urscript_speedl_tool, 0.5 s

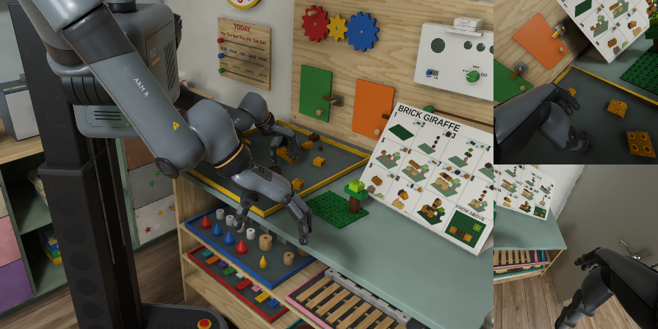R 36 478 673, 0 100 0, 99 0 -12, 96, tips 17 -13 122, 29 106 123, 6 107 125, -18 107 121. L 113 684 1350, 1 100 0, -88 1 -47, 50, tips 17 -13 124, 27 -80 125, 6 -80 125, -13 -40 67. Base. Camera 1464, -1 47 89, 100 1 0

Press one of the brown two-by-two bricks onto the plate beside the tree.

speedl(in_tool([0.000, 0.000, 0.000, 0.00, 0.00, 0.00]), a=5) # right
rq_move(0) # right
set_thumb([0.000, 0.000, 0.000]) # right
set_index([0.000, 0.000, 0.000]) # right
set_middle([0.000, 0.000, 0.000]) # right
set_ring([0.000, 0.000, 0.000]) # right
speedl(in_tool([-0.053, 0.016, 0.049, -0.01, -0.01, 0.04]), a=5) # left
rq_move(122) # left
set_thumb([0.000, 0.000, 0.000]) # left
set_index([0.000, 0.000, 0.000]) # left
set_middle([0.000, 0.000, 0.000]) # left
set_ring([0.000, 0.000, 0.000]) # left
set_base([0.000, 0.000, 0.000])
